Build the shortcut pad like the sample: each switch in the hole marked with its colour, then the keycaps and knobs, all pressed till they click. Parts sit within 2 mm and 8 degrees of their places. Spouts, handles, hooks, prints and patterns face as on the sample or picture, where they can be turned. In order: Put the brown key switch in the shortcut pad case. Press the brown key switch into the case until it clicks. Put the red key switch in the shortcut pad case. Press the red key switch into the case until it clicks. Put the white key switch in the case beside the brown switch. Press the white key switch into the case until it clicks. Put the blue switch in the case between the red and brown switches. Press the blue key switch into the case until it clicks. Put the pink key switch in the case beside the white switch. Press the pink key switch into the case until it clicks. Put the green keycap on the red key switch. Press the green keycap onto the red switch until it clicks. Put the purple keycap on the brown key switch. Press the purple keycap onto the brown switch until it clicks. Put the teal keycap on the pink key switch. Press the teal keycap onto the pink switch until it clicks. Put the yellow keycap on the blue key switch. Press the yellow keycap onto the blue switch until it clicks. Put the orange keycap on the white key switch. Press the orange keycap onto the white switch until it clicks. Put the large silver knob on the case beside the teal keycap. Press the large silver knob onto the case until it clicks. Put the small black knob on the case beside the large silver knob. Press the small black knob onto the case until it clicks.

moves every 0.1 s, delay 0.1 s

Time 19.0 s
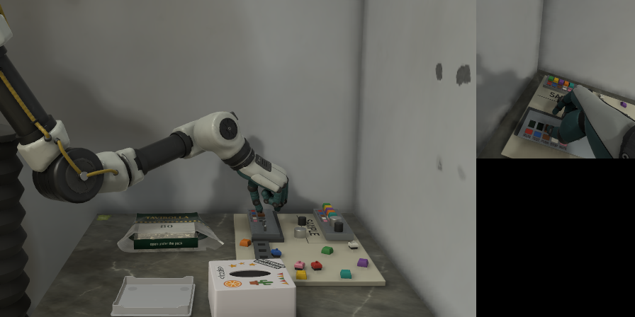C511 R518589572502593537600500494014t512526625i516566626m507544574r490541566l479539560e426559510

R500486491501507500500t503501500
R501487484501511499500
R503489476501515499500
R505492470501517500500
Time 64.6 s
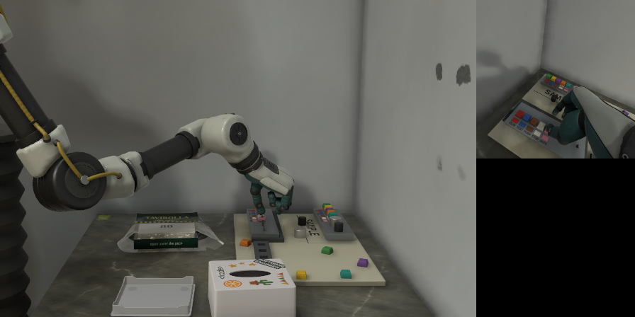C511 R518590563495593538599500512010t515529624i515564626m506543574r490540566l479539559e430559497

R498509498
R498513498
R498514499499500500500
R498512500t496499501
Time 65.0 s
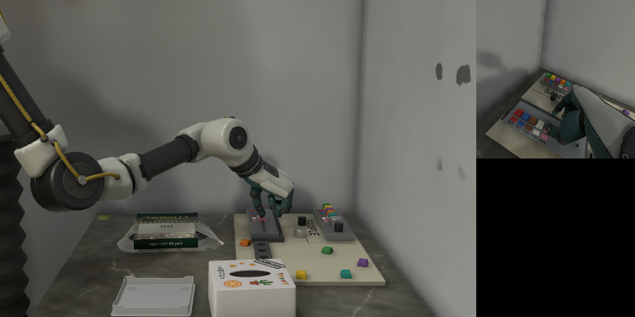C511 R518590562496592538599499512010t518529624i515564626m506543574r490540566l479539559e430559497

R498508502t495499501
R499504503t494499501
R499501503t493499501
R498501502t494499500
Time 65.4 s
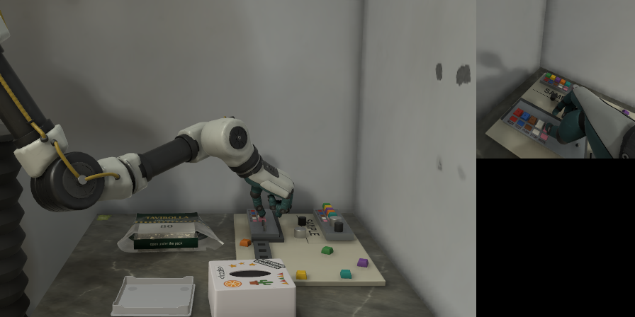C511 R519590563495592538599500512010t517529625i515564626m506543574r490540566l479539559e430559497

Rt494499500
R498502500
hold
hold
R498498500t496496500i500503500
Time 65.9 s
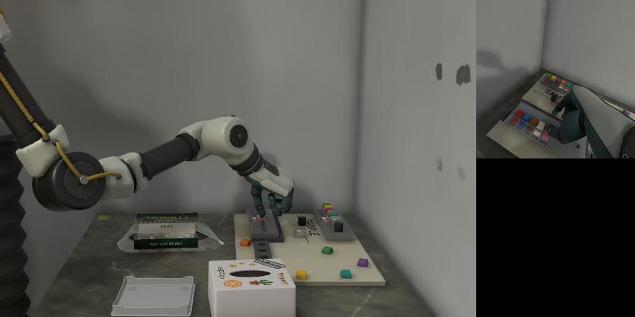C511 R519590563496592538599500512010t514529625i515564626m506543574r490540566l479539559e430559497

R498493499
R499489498500501500500t498495500
R501487496501503500500t502499500
R504488490502507500500t504501500
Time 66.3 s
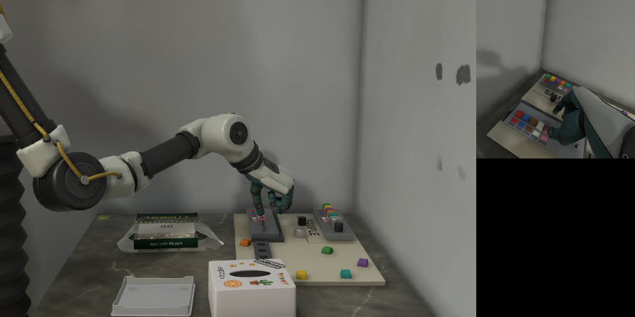C511 R519588562496593538599500511016t511524625i515567626m506543574r490540566l479539559e430559497

R508490482503511500500
R514493473503515499500
R518495466504518499500
R520496462504519499500
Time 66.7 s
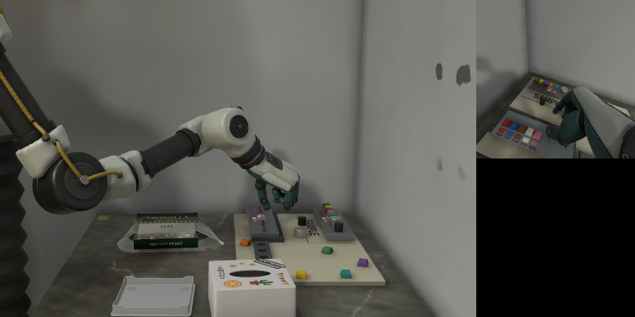C511 R524585554503591541600500493014t515526625i515567626m506543574r490540566l479539559e432558490

R520498460505519500500
R520499461504519499500
R520500462504519498500
R519502464504519498500
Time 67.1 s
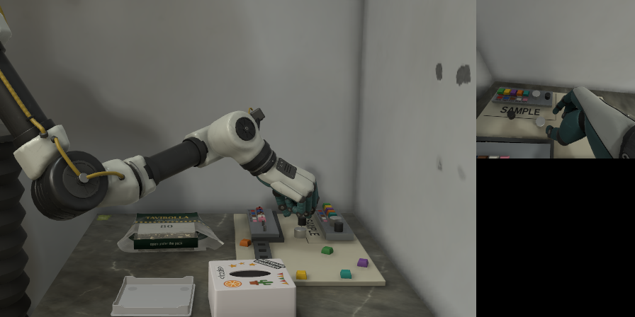C511 R533584538516588545594500466014t515526625i515567626m506543574r490540566l479539559e435556480

R516504467504517498500
R513507474503515498500
R509509482502512499500
R504510490501508499500
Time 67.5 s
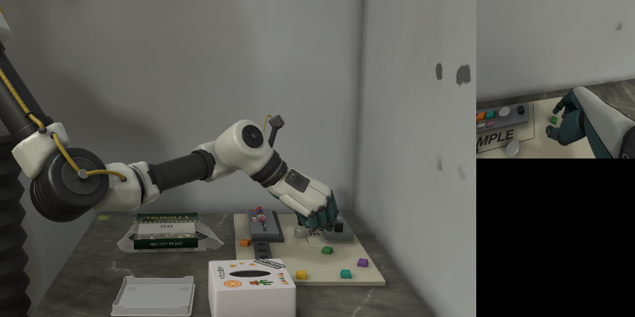C511 R540587525528585544584500446014t515526625i515567626m506543574r490540566l479539559e436555476

R501508496
R499505500
hold
hold
